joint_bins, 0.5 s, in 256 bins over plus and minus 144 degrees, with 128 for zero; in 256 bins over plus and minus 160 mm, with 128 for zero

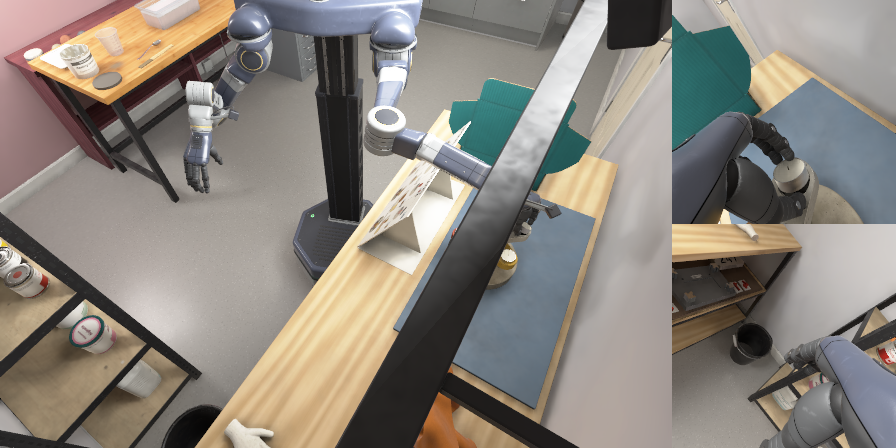R joints 78 43 -66 128 42 -98 20, 406 -282 200, 0 0 -100, 100 0 0, 96, tips 15 -12 123, 21 106 124, 4 106 125, -13 107 122, -28 104 102. L joints 8 89 97 58 -130 -71 95, 421 620 183, 10 18 -98, 85 -53 -1, 37, tips 16 -20 125, 24 -70 125, 6 -75 126, -10 -43 57, -22 -42 51. Torso joints 653. Base. Camera 1098 311 1021, -57 -18 -80, -22 97 -6

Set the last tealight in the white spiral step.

128 128 128 128 128 128 128 255 128 128 128 128 128 128 128 128 128 128 128 128 128 128 128 128 128 128 129 128 128 128 122 128 129 128 128 125 128 128 126 128 128 129 134 129 130 134 128 128 128 128
